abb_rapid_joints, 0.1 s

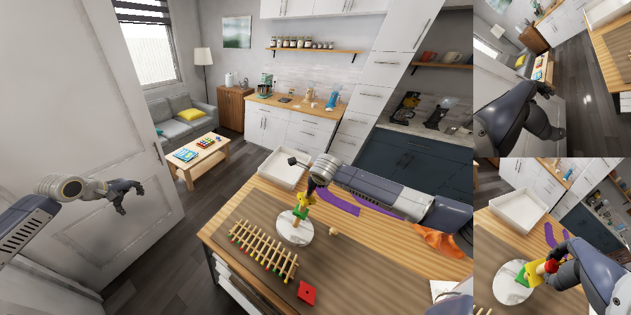R joints 53 86 -96 91 49 -76 81, 567 -312 1199, 0 0 -100, 81 -58 0, 22, tips 15 28 124, 25 65 125, 6 65 125, -10 41 57, -22 41 51. L joints 84 74 -83 95 75 -60 -3, 496 400 1212, 2 3 -100, -98 20 -1, 74, tips 15 -2 124, 24 -91 125, 7 -91 126, -10 -40 66, -21 -39 60. Torso joints 836. Base. Head 0 37. Camera 120 0 1711, 80 0 -61, 0 -100 0
T_ROB_R: MoveAbsJ [52.9,86.0,-96.1,91.4,49.2,-76.0,81.2], vmax, fine, tool0;
T_ROB_R: g_MoveTo 22.0;
T_ROB_R: Set_thumb [14.7,27.9,124.2];
T_ROB_R: Set_index [24.9,65.1,125.4];
T_ROB_R: Set_middle [6.3,64.7,125.1];
T_ROB_R: Set_ring [-9.6,41.0,56.8];
T_ROB_R: Set_little [-21.6,40.8,51.3];
T_ROB_L: MoveAbsJ [83.8,74.1,-83.2,95.0,74.6,-60.0,-3.0], vmax, fine, tool0;
T_ROB_L: g_MoveTo 74.4;
T_ROB_L: Set_thumb [15.1,-1.9,124.2];
T_ROB_L: Set_index [24.3,-91.4,125.3];
T_ROB_L: Set_middle [6.7,-91.1,125.5];
T_ROB_L: Set_ring [-9.5,-39.9,65.8];
T_ROB_L: Set_little [-21.4,-38.9,59.7];
Set_torso [836.2];
Set_base [0.0,0.0,0.0];
Set_head [0.0,37.2];

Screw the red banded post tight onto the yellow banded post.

T_ROB_R: MoveAbsJ [44.0,85.1,-94.7,84.1,49.4,-91.7,100.9], vmax, fine, tool0;
T_ROB_R: g_MoveTo 7.3;
T_ROB_R: Set_thumb [17.1,44.5,119.4];
T_ROB_R: Set_index [23.0,55.7,122.8];
T_ROB_R: Set_middle [6.0,57.2,122.3];
T_ROB_R: Set_ring [-9.7,41.8,56.1];
T_ROB_R: Set_little [-21.2,40.6,51.3];
T_ROB_L: MoveAbsJ [83.8,74.0,-83.2,95.0,74.5,-60.0,-3.0], vmax, fine, tool0;
T_ROB_L: g_MoveTo 73.9;
T_ROB_L: Set_thumb [15.2,-1.5,124.2];
T_ROB_L: Set_index [24.2,-91.6,125.3];
T_ROB_L: Set_middle [6.6,-91.3,125.5];
T_ROB_L: Set_ring [-9.6,-39.8,65.8];
T_ROB_L: Set_little [-21.6,-38.9,59.3];
Set_torso [837.0];
